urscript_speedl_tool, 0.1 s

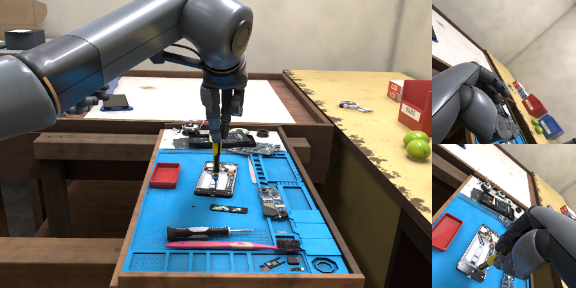R 8 227 654, 2 100 8, 16 -8 98, 4, tips 17 35 123, 24 57 125, 6 54 125, -14 43 56. L -221 193 742, 100 2 -5, -6 5 -100, 43, tips 17 -17 124, 26 -76 125, 6 -76 125, -13 -40 67. Camera 353, 1 36 93, 100 -3 0

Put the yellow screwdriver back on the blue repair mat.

speedl(in_tool([0.002, 0.013, 0.002, 0.00, 0.00, 0.00]), a=5) # right
rq_move(255) # right
set_thumb([0.000, 0.000, 0.000]) # right
set_index([0.000, 0.000, 0.000]) # right
set_middle([0.000, 0.000, 0.000]) # right
set_ring([0.000, 0.000, 0.000]) # right
speedl(in_tool([0.000, 0.000, 0.000, 0.00, 0.00, 0.00]), a=5) # left
rq_move(141) # left
set_thumb([0.000, 0.000, 0.000]) # left
set_index([0.000, 0.000, 0.000]) # left
set_middle([0.000, 0.000, 0.000]) # left
set_ring([0.000, 0.000, 0.000]) # left
